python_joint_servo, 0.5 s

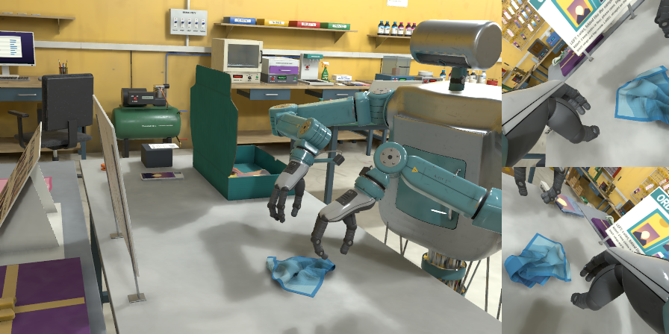R joints 82 46 -80 120 45 -77 66, 504 -146 113, 0 0 -100, 99 17 0, 37, tips 15 21 124, 21 73 126, 4 73 125. L joints 72 27 -62 101 41 -83 47, 568 85 124, 0 0 -100, -97 26 0, 36, tips 15 -21 124, 21 -72 125, 4 -72 125. Torso joints 278. Base. Camera 1287 769 568, -56 -78 -27, -82 57 5
right.servo_j([1.425, 0.799, -1.396, 2.097, 0.794, -1.352, 1.148])
right.gripper.move(0.037)
right.move_thumb(0.015, 0.021, 0.124)
right.move_index(0.021, 0.073, 0.126)
right.move_middle(0.004, 0.073, 0.125)
left.servo_j([1.253, 0.476, -1.080, 1.758, 0.717, -1.441, 0.812])
left.gripper.move(0.036)
left.move_thumb(0.015, -0.021, 0.124)
left.move_index(0.021, -0.072, 0.125)
left.move_middle(0.004, -0.072, 0.125)
torso.move(0.278)
base.move(0.000, 0.000, 0.000)

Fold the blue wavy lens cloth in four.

right.servo_j([1.391, 0.689, -1.417, 1.925, 0.744, -1.288, 1.115])
right.gripper.move(0.036)
right.move_thumb(0.016, 0.020, 0.125)
right.move_index(0.022, 0.072, 0.126)
left.servo_j([1.220, 0.404, -1.122, 1.661, 0.693, -1.334, 0.732])
